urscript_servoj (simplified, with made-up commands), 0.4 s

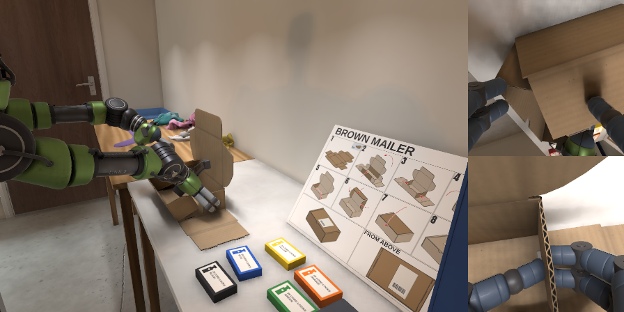R joints -20 -10 86 29 -32 84, 506 -96 803, 62 -20 -76, -17 -98 12, 0, tips 0 -7 127, 12 7 129, -12 6 131. L joints 8 -19 105 58 -53 134, 418 122 878, 11 -50 -86, 90 -32 31, 77, tips 0 50 145, 12 -45 146, -12 -44 147. Torso joints 736. Base. Camera 139 -773 1222, 51 80 -32, 84 -54 -1
right: servoj([-0.3477, -0.1752, 1.4929, 0.4997, -0.5506, 1.4658])
right: rq_move(255)
right: set_thumb([0.000, -0.007, 0.127])
right: set_index([0.012, 0.007, 0.129])
right: set_middle([-0.012, 0.006, 0.131])
left: servoj([0.1409, -0.3304, 1.8258, 1.0177, -0.9207, 2.3461])
left: rq_move(99)
left: set_thumb([0.000, 0.050, 0.145])
left: set_index([0.012, -0.045, 0.146])
left: set_middle([-0.012, -0.044, 0.147])
set_torso([0.736])
set_base([0.000, 0.000, 0.0000])

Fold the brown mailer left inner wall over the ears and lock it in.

right: servoj([-0.3414, -0.1683, 1.4958, 0.4872, -0.5885, 1.4921])
right: set_thumb([0.000, 0.006, 0.118])
right: set_index([0.012, -0.005, 0.123])
right: set_middle([-0.012, -0.008, 0.122])
left: servoj([0.0285, -0.2754, 1.7464, 0.9478, -0.7798, 2.4033])
left: rq_move(146)
left: set_thumb([0.000, 0.035, 0.145])
left: set_index([0.012, -0.034, 0.146])
left: set_middle([-0.012, -0.034, 0.146])
